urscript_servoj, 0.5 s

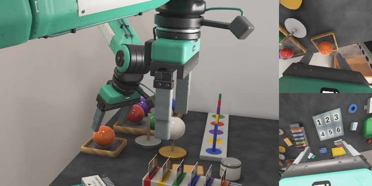R joints 104 10 -89 68 -78 98 -120, 663 7 269, 0 0 -100, 0 -100 0, 110. L joints -50 117 33 119 103 -88 15, 402 420 84, -38 21 -90, -49 -87 0, 80. Torso joints 564. Camera 794 -594 480, -28 92 -28, 95 30 4
servoj([1.8193, 0.1739, -1.5528, 1.1946, -1.3659, 1.7152, -2.1029]) # right
rq_move(0) # right
servoj([-0.8757, 2.0471, 0.5704, 2.0737, 1.7994, -1.5432, 0.2629]) # left
rq_move(70) # left
set_torso([0.564])

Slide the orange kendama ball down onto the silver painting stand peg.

servoj([-0.8574, 2.0592, 0.5322, 2.0757, 1.8026, -1.5091, 0.2565]) # left
